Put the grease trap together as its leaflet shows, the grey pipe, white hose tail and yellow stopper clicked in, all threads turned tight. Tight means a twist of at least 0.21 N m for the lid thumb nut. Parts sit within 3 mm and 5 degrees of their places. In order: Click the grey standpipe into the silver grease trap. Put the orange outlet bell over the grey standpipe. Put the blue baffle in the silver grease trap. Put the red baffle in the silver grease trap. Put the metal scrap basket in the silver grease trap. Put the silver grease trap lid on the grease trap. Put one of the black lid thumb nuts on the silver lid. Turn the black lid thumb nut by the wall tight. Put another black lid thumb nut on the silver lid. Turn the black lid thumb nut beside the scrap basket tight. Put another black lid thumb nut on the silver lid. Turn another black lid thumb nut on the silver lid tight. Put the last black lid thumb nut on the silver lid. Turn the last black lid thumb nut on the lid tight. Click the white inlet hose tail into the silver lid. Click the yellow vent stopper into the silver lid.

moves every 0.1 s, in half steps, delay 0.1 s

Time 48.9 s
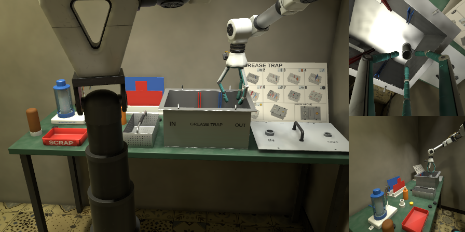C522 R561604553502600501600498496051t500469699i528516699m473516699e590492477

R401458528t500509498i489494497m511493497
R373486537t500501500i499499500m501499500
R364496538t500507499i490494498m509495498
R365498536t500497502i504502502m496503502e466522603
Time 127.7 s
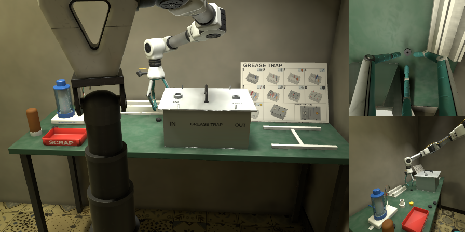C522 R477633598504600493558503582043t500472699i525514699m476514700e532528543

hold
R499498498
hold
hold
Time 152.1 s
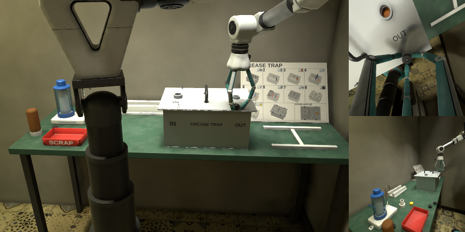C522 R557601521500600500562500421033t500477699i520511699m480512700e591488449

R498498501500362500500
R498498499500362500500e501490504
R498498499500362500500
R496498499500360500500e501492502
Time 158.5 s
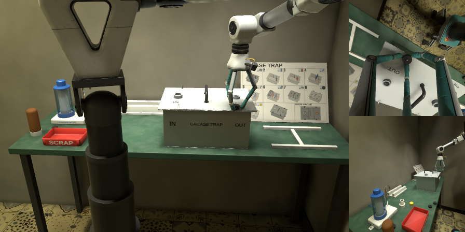C522 R557601522500600500400500496033t500478699i520512700m480512700e591493447

R496498499500364500500t500499500e500490506
R496496499500364500500
R498498499500364500500e500490506
R498498499500366500500
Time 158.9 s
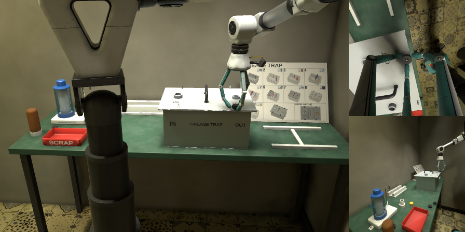C522 R557601521500600500434500425034t500477699i520512700m480512700e591491448

R498498499500366500500e500498500
R498498499500366500500
R498496499500366500500
R498496499501366498500e500488506
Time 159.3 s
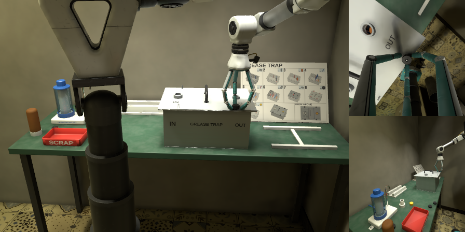C522 R557602521500600500508500400034t500476699i520512700m480512700e591490449

R498498499501366498500
R496498499500364500500e500498500
R497498497500364500500
R499498498500364500500
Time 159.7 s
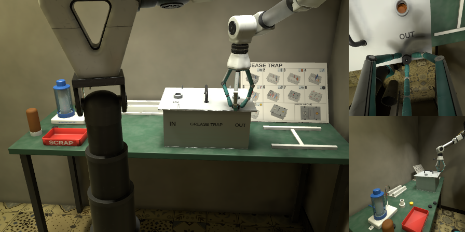C522 R557601522500600500577500436034t500476699i520512700m480512700e591488450

R499498498500366500500e500492500
R498498499500366500500
R496498499500366500500
R498498499500372500500t500502500i497498500m503498500e501490504
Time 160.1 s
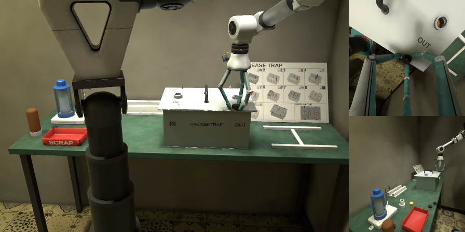C522 R557601521500600500599500511034t500476699i520512700m480512700e591487450

R496498499500410500500t500508500i495497500m505497500
R498498499500452500500t500504500
Rt500504500i495497500m505497500
Rt500503499i496497498m505497498
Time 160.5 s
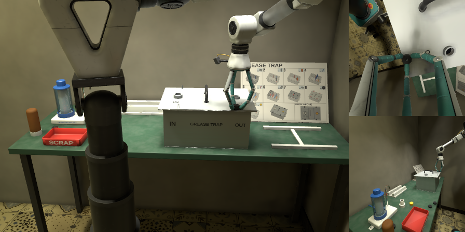C522 R557601521500600500576500565025t500481700i516510700m484510700e591485451

Rt500510497i488493495m512493495
Rt500516494i481488492m519490492
Rt500517494i480487492m520489492
R498496499500508500500
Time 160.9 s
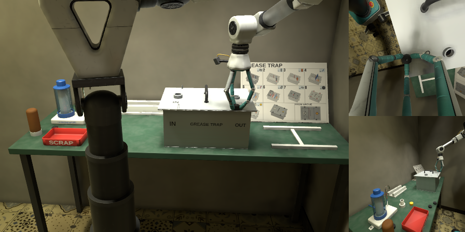C522 R557602521500600500575500566022t500482699i515509699m485508699e591485451

R498496499500542500500
R498496499500584500500e499510496
R498496499500616500500m519488492
R498496499500628500500
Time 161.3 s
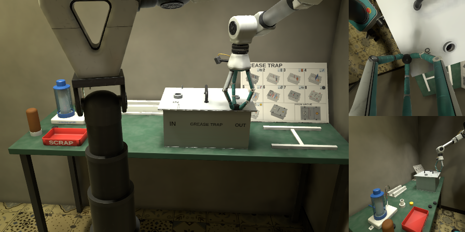C522 R557602521500600500587500549021t500483699i516508699m486509699e591486451

R498496499500630500500e499512496
R498498499500630500500i479489492
R498498499500632500500
R498496499500632500500e500512492
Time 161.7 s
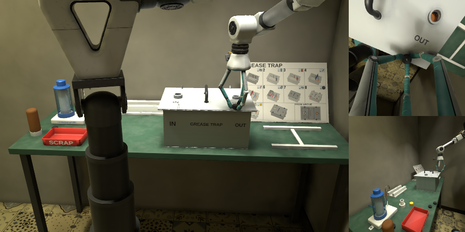C522 R557602521500600500597500475021t500483699i515508699m486509699e591487450

R498496499500632500500
R498496499500630500500
R498498499501630498500e501508498
R498498499501630498500m519487492
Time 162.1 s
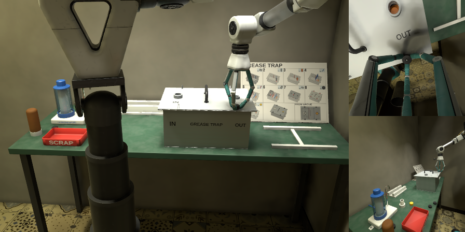C522 R557602521499600500551500414021t500483699i515508699m486509699e591489449

R500496500500632500500e499512496
R500496500500632500500
R500496500500632500500e500512494
R498498499500624500500
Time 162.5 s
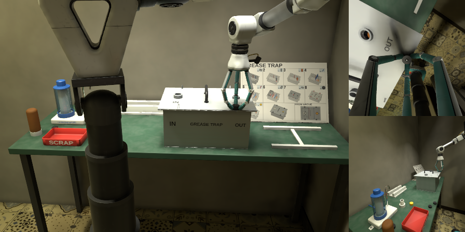C522 R557602521500600500475500403021t500483699i515509699m486509699e591490449

R499498498500588500500
R499496498500546500500t500515495m518485491
Ri478490491m517484491
hold
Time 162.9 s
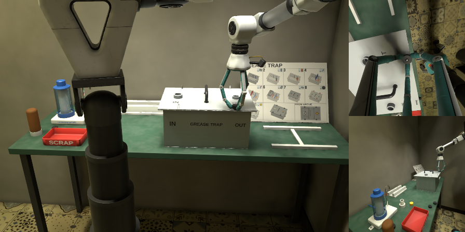C522 R556602522500600500427500432021t500483698i516507699m487510699e591491448

Ri477491491m516483492
Rt500511496i483494494m512487494
Rt500504499i494498498m504496498
Rt500499500i501500500m500501500
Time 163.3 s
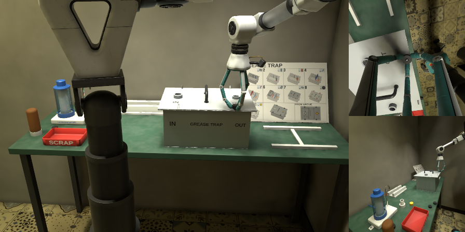C522 R556602522500600500426500433022t500483698i516508699m487510699e591491448

R499498498500502500500t500499500i501500500m499501500
R499498498t500498500i502500500m499500500
Rt500498500i502501500m499500500
Rt500497500i502501500m498500500
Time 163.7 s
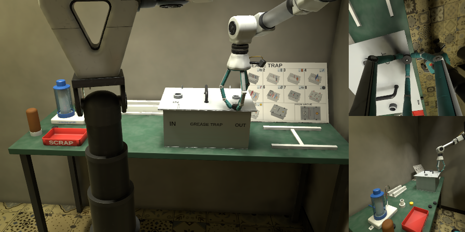C522 R557602521500600500425500433027t500480699i518508699m484512699e591491448

Rt500503501i495499500m499498500
Rt500503501i495499500m499498500
Rt500504500i495499500
Rt500506498i492496497m508495498
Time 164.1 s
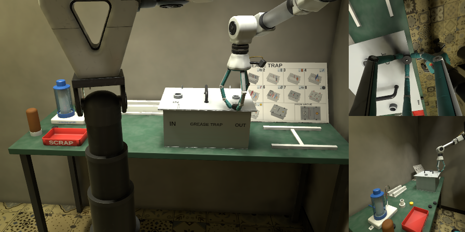C522 R557602521500600500425500433026t500481700i517509700m483511700e591491448

Rt500518493i478488490m522487491
Rt500524491i470483486m529482487
Rt500527489i465481483m533480483
Rt500530487i460478479m538477480
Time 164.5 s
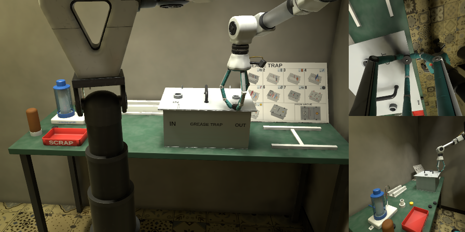C522 R557602521500600500425500433021t500484698i515508699m485510699e591491448

hold
Rm537476480
hold
hold
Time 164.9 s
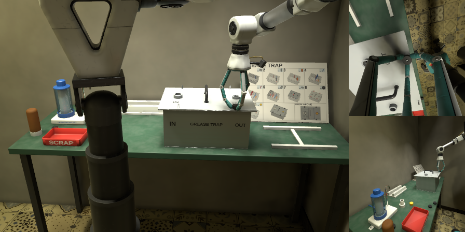C522 R557602521500600500425500433020t500484698i515507699m485510699e591491448

R496496499500504500500e500510494
R496496499500508500500e500510494
R496496499500512500500t500532487i458477477m539475478e500508494
R496496499500514500500t500529488i460479479m536476480
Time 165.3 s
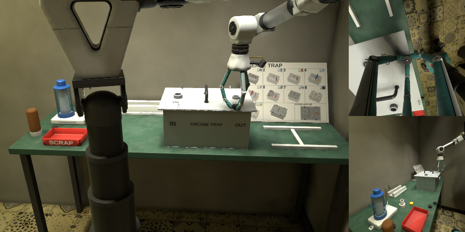C522 R557602522500600500424500435020t500484698i515507699m486510699e591492448

R496496499501516498500t500534485i455476474m541472476
R497496497501516498500t500538482i450474469m545469471
R497496497500514500500t500542479i445473464m549466467
R499496498500514500500m548466467
